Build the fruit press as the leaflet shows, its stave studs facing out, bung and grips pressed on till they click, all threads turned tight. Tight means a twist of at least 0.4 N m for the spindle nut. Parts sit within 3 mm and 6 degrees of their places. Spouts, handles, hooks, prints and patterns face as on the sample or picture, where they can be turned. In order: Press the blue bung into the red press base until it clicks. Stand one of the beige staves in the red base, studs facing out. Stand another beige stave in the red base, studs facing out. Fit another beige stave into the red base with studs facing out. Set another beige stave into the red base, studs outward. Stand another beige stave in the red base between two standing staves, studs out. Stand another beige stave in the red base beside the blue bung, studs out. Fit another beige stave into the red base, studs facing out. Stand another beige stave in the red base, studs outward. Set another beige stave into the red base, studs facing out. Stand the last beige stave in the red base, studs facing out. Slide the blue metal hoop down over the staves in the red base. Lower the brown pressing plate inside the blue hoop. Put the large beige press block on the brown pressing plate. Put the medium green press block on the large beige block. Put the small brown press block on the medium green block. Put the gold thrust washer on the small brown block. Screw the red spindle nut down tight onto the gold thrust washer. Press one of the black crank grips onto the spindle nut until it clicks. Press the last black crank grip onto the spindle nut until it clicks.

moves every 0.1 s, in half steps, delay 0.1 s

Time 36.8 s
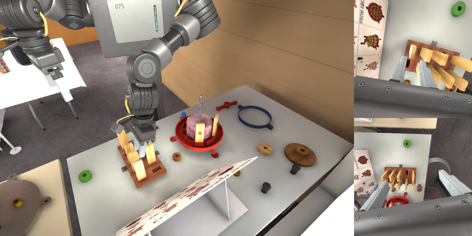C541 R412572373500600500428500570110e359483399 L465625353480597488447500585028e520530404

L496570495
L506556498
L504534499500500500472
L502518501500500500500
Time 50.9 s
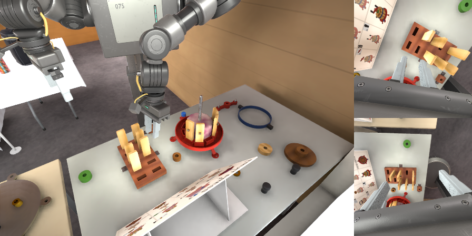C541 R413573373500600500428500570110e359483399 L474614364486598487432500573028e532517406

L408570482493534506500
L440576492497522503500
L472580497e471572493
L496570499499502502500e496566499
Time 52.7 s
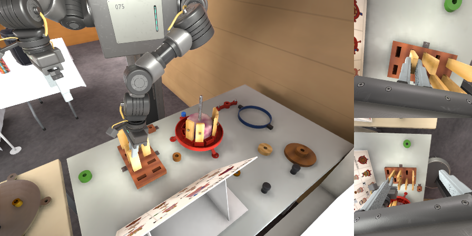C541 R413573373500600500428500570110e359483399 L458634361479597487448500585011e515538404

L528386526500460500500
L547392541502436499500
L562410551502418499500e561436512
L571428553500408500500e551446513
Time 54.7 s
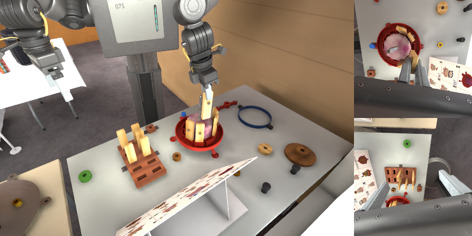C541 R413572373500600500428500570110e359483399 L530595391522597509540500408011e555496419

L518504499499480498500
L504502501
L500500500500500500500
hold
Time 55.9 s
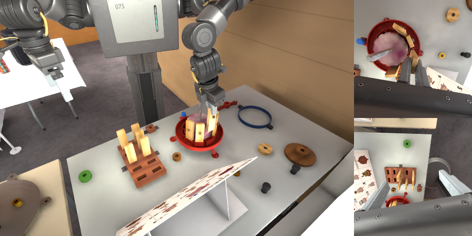C541 R413572373500600500428500570110e359483399 L534613391521597513552500415011e557508415

L498562501e500556485
L498548501e510554491
L501538502
L502530499
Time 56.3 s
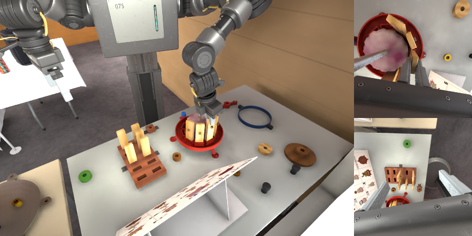C541 R413572373500600500428500570110e359483399 L534626391521597512552500415011e557520412

L501528502
L500516500
L500506500
hold
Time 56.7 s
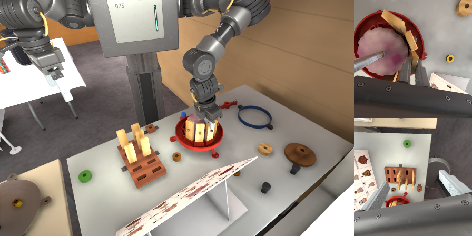C541 R413572373500600500428500570110e359483399 L534630391521597512552500415011e557524412

hold
L500500500500500500514
hold
hold
hold
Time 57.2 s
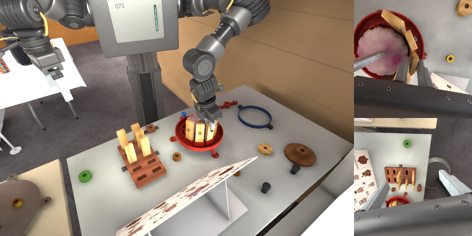C541 R413572373500600500428500570110e359483399 L534630391521597512552500415025e557524411

L501490502
L500472500
L498450501500500500503
L490430503
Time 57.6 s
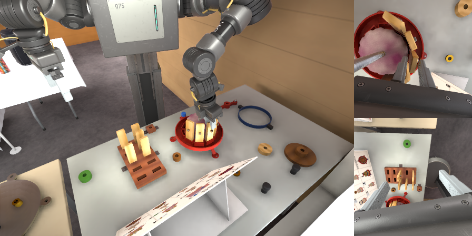C541 R413572373500600500428500570110e359483399 L534628391521597512552500415025e557523412

L462428504499500502500
L422440509498500507500e468458498
L385460513496500509500e447474488
L365478514494500510500e430490480
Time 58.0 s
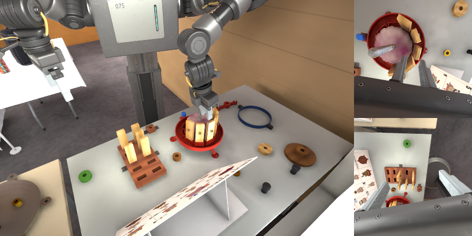C541 R413572373500600500428500570110e359483399 L527615392519598511552500415028e555513413

L359494514494500510500e423504476
L357502514493500512500e417512477
L359510516493500512500e411520479
L357518516493500512500e410526481
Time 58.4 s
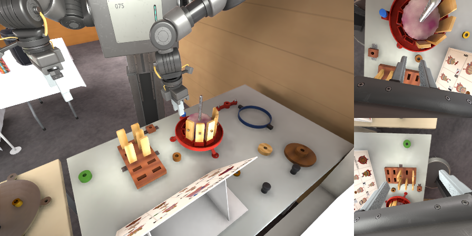C541 R412572373500600500428500570110e359483399 L498612394512599507552500415028e540513409

L361524515495500512500e403532485
L361532515495502512500e402538490
L373544512494502510500e407544494
L391558511494500508500
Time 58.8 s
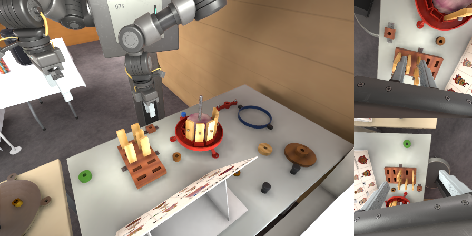C541 R413572373500600500428500570110e359483399 L470617397504600503552500414028e520519405

L425570508495500505500
L466576505
L492572502499500502500
L504556499
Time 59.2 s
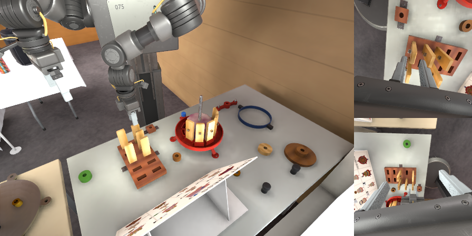C541 R412572373500600500428500570110e359483399 L453630399501600500551500414028e506531405

L504536499498500501472
L500518500
L500504500500500500500
hold
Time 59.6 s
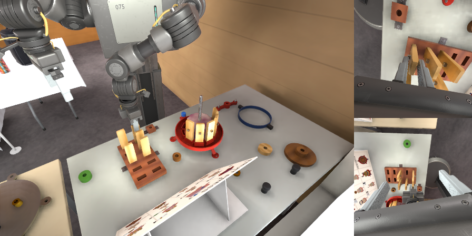C541 R413572373500600500428500570110e359484399 L453639399500600500552500414013e505537405

L502500499
hold
hold
hold
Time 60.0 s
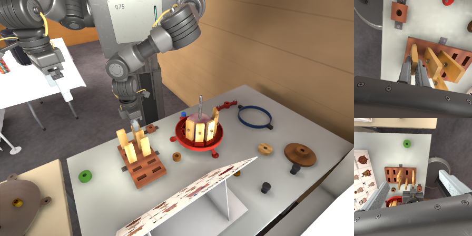C541 R413572373500600500428500570110e359484399 L454639399500600500551500414011e506538405

hold
L500484500
L502464501
L507434504e515446500
L519412507e529428500
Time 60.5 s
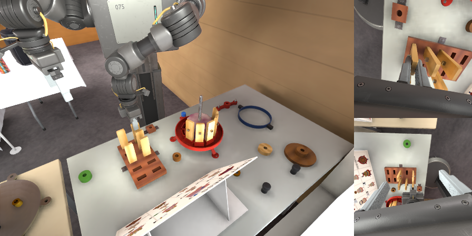C541 R413573373500600500428500570110e359484399 L454635399500600500551500414011e506535405

L547406518e558422501
L576414527e583430502
L599434535e601446505
L613448540e609456512
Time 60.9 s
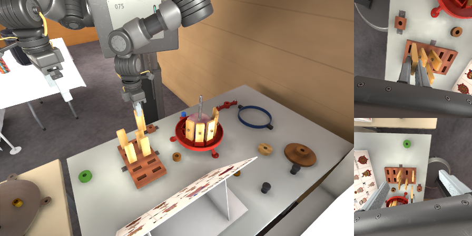C541 R412572373500600500428500570110e359483399 L462618402500600499551500414011e517521405

L617462542e615462518
L620472544e615468525
L620480546e614478531
L620484546e618482538
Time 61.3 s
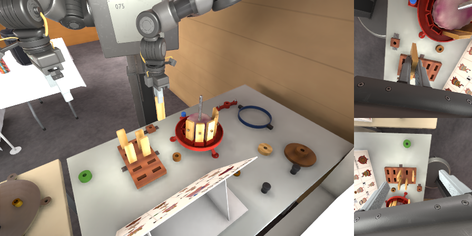C541 R413572373500600500428500570110e359483399 L485609410500600499551500414011e540513409

L615490543502498499500e616486545
L608492539
L581496530
L551498519
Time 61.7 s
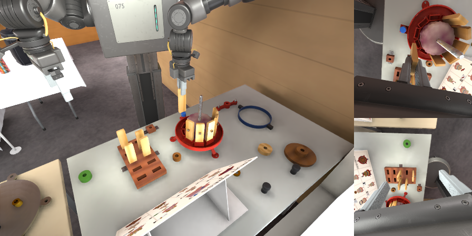C541 R413573373500600500428500570110e359483399 L508606419500600500552500415011e563510418

L524500510
hold
hold
hold
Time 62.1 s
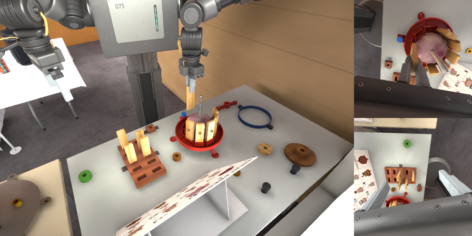C541 R413572373500600500428500570110e359483399 L515606422500600500552500415011e570510421

hold
L502514499
L500534500
L500558500
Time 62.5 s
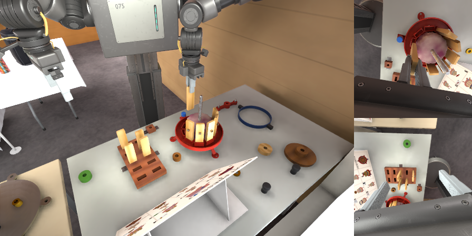C541 R413572373500600500428500570110e359483399 L515606422500600500552500415011e569511421

L500574500
L500570500
L500558500
L500542500
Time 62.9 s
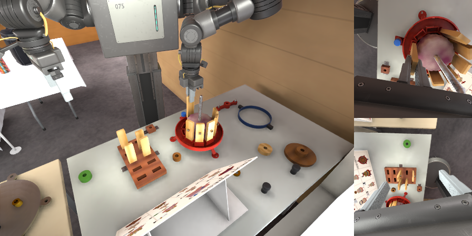C541 R413573373500600500428500570110e359483399 L515620422500600501552500415011e569523417

L501534502
L500530500e495520495
L500526500e497518497
L500516500
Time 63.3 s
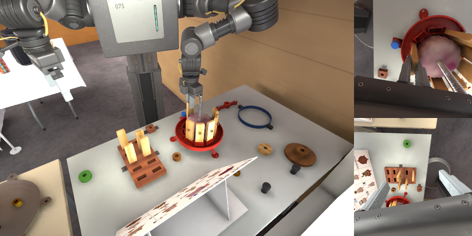C541 R413572373500600500428500570110e359483399 L515628422500600500552500415011e568530416

hold
hold
hold
L500502500500500500514
hold
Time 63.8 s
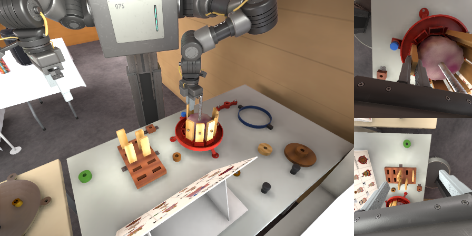C541 R413572373500600500428500570110e359483399 L515630422500600500552500415011e568532416

hold
hold
L500496500
L500480500
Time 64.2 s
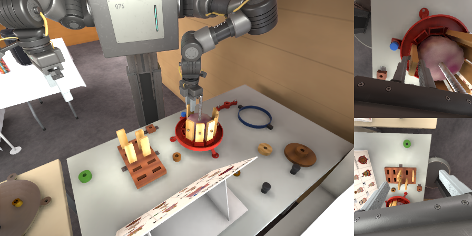C541 R413572373500600500428500570110e359483399 L515630422500600500552500415025e568532416

L498460501500500500503
L493438498
L483426490
L450432470
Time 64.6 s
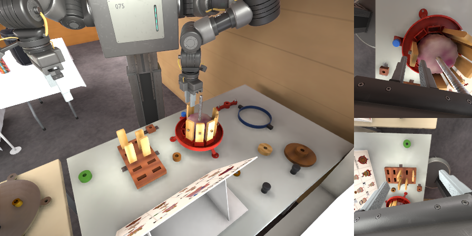C541 R413572373500600500428500570110e359483399 L515623421500600500552500415028e568526417

L416450450e417450471
L391472437
L380490431
L380506431
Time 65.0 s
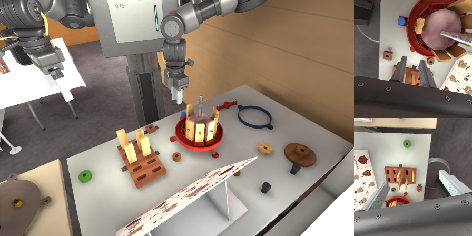C541 R413572373500600500428500570110e359483399 L497612411500600500552500415028e554516412

L382516433
L384526432499502502500e382526478
L387538436e380534485
L401556442e390548491
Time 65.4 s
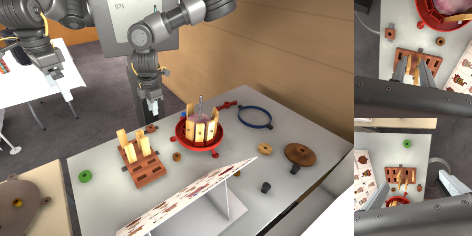C541 R413572373500600500428500570110e359483399 L473616397500600501552501414028e530520406

L423570455
L457580472
L487580489
L502566499
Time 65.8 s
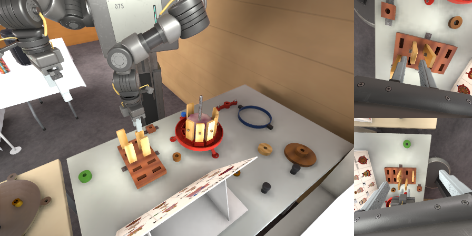C541 R412573373500600500428500570110e359483399 L459630389500600501552501414028e512530404

L504546501498500501472
L502526499
L500512500
hold
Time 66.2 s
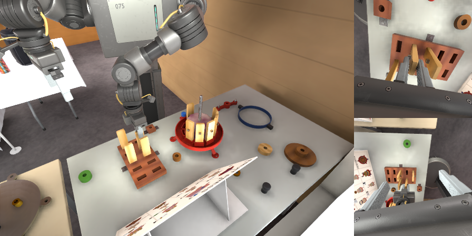C541 R413572373500600500428500570110e359483399 L459638389500600500552500414012e511538404

hold
L500502500500500500500
hold
hold
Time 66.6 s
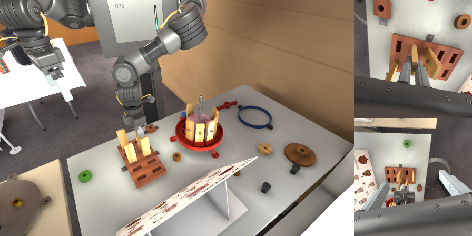C541 R413572373500600500428500570110e359483399 L459638389500600500552500414011e511538404

hold
hold
L500486500
L502466501
L509432504500498500500e518444499
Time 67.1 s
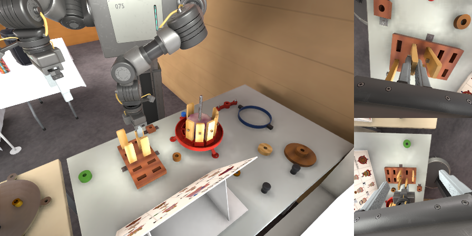C541 R413573373500600500428500570110e359483399 L459638389500600500551500414011e511538404

L517406510500494500500e532426502
L538394519500486500500e553420504
L558398532502478499500e572428507
L577404537502472499500e592430512
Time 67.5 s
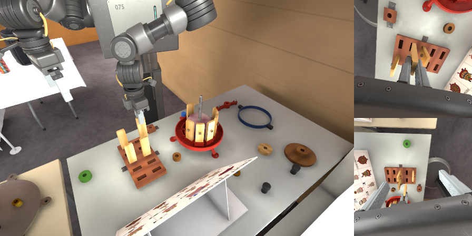C541 R412572373500600500428500570110e359484399 L465619392500600499557500418011e517525405

L588412542502468499500e593424522
L593422545502464499500e596420532
L596430548502462499500e597430538
L601438551502462499500e605444544
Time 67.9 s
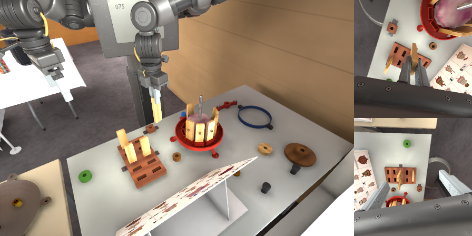C541 R413573373500600500428500570110e359483399 L482601400500600500574500433011e535510409

L604448552502462499500
L601468549502462499500
L589488544502466499500
L560510529502478499500
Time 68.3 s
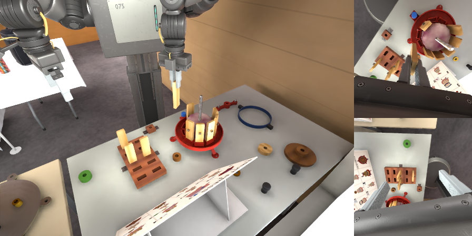C541 R413572373500600500428500570110e359483399 L502592410499600500589500455011e556501418

L529522515502488499500
L508520506
hold
hold
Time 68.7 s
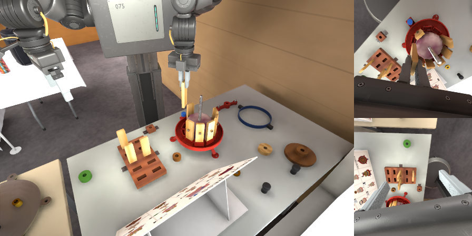C541 R413572373500600500428500570110e359483399 L508595413500600501592501462011e564504421

hold
hold
hold
L500516500
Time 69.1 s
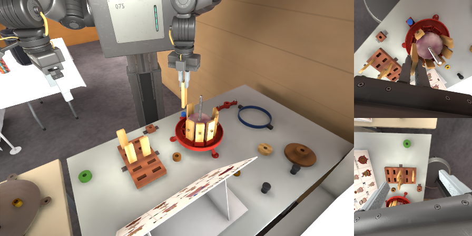C541 R413572373500600500428500570110e359483399 L508595413500600501592501462011e564504421

L500534500
L502560501
L502578499498500501500e494558477
L500588500
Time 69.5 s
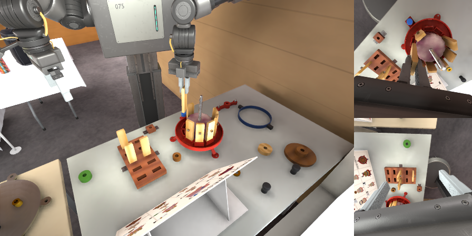C541 R413572373500600500428500570110e359483399 L508604413500600501592501462011e564509419

L500588500
L501578502
L501564502
L500548500
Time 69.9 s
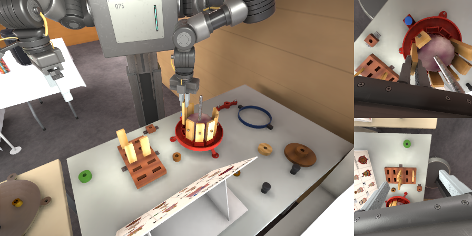C541 R413573373500600500428500570110e359483399 L508621413500600500592501462011e563523414

L500536500
L500530500
L501526502
L501516502
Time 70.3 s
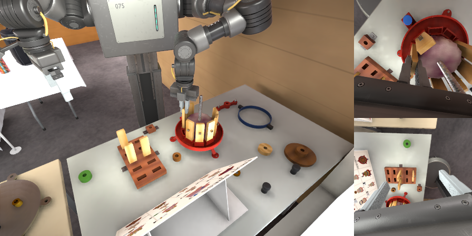C541 R413572373500600500428500570110e359483399 L508629413499600500592501462011e562531413

L500506500
hold
hold
L500502500500500500514
hold
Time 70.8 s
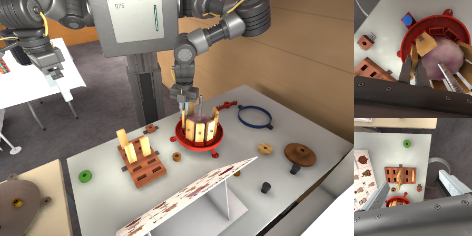C541 R413572373500600500428500570110e359483399 L508630413499600500592500462011e562533413

hold
hold
L501490502
L501474502e501472502
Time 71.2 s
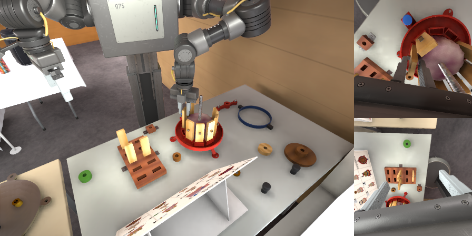C541 R413572373500600500428500570110e359483399 L508630413499600500592501462025e562533413

L498452499500500500503
L495434497500502500500
L479428483500510500500
L453438463500520500500
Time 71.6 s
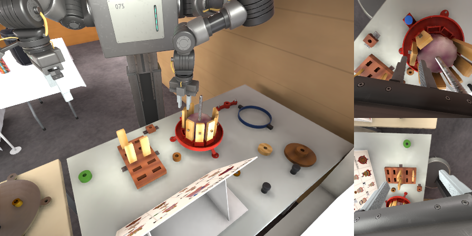C541 R413572373500600500428500570110e359483399 L507620413499600500592500461028e562525414

L426458442500532500500
L407478426502538499500e403478471
L399496420501542498500
L399510420500544500500
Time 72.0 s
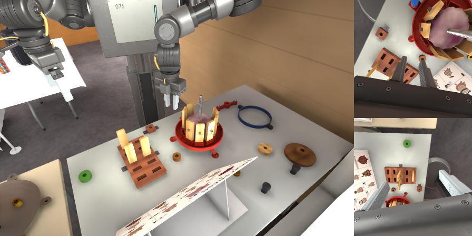C541 R413572373500600500428500570110e359483399 L492612401500600501581501441028e550518410

L402526423498542501500
L407540424498540501500
L418554435498536501500e395536489
L436568449498528501500
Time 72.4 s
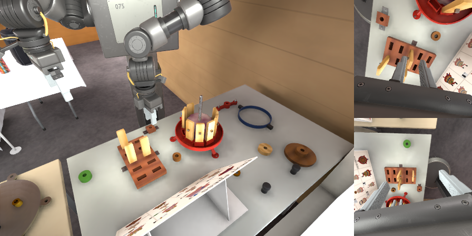C541 R413572373500600500428500570110e359483399 L472618385500600501560501420028e527521405

L462576469498518501500
L484578486
L499568496
L502550501
